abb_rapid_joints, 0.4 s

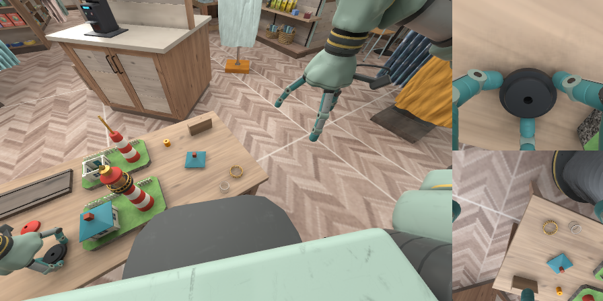R joints 114 57 -84 118 -116 135 91, 382 -280 1082, 0 0 -100, -23 97 0, 142, tips 0 -82 147, 71 41 147, -71 41 147. L joints 90 104 -120 119 -127 75 -18, 223 524 754, 0 0 -100, 96 -27 0, 58, tips 0 37 146, 32 -19 146, -32 -19 146. Torso joints 311. Base. Camera 97 -12 1339, 61 -10 -79, -17 -99 0
T_ROB_R: MoveAbsJ [114.3,57.0,-84.4,117.7,-116.0,135.0,91.0], vmax, fine, tool0;
T_ROB_R: g_MoveTo 142.1;
T_ROB_R: Set_thumb [0.0,-81.8,146.7];
T_ROB_R: Set_index [70.7,40.8,146.7];
T_ROB_R: Set_middle [-70.7,40.8,146.7];
T_ROB_L: MoveAbsJ [90.3,103.7,-120.4,119.2,-127.1,75.5,-17.9], vmax, fine, tool0;
T_ROB_L: g_MoveTo 58.2;
T_ROB_L: Set_thumb [0.0,37.2,145.5];
T_ROB_L: Set_index [32.5,-18.7,145.5];
T_ROB_L: Set_middle [-31.7,-18.5,145.5];
Set_torso [310.8];
Set_base [0.0,0.0,0.0];

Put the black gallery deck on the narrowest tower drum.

T_ROB_R: Set_middle [-70.7,40.8,146.8];
T_ROB_L: MoveAbsJ [90.4,104.1,-120.0,119.5,-127.0,75.8,-18.2], vmax, fine, tool0;
T_ROB_L: g_MoveTo 36.9;
T_ROB_L: Set_thumb [0.0,23.0,142.4];
T_ROB_L: Set_index [14.8,-8.2,141.0];
T_ROB_L: Set_middle [-14.2,-8.8,141.0];
Set_base [0.0,0.1,0.0];
